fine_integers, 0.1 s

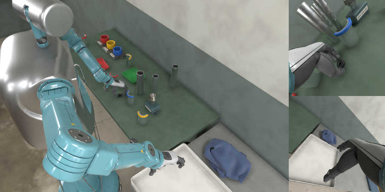R 346 -450 1135, 0 0 -100, 100 0 0, 96, tips 15 -12 123, 21 106 124, 4 106 125. L 354 261 868, 0 0 -100, -100 -9 0, 41, tips 15 -19 124, 24 -75 125, 6 -75 125. Base. Camera 102 -810 1974, 26 65 -72, 93 -35 2
34550,-44984,113460,-22210,-22208,3,9600,1503,-1200,12308,2122,10561,12426,405,10631,12533,35444,26132,86785,-23221,21152,-24,4123,1502,-1877,12399,2379,-7497,12527,629,-7502,12521,0,0,0

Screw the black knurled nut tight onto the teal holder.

34549,-44988,113466,-22209,-22213,1,9600,1500,-1198,12309,2123,10560,12426,403,10630,12534,35469,26123,86475,-23213,21150,-40,4118,1519,-1828,12388,2377,-7464,12527,627,-7539,12510,-2,3,3
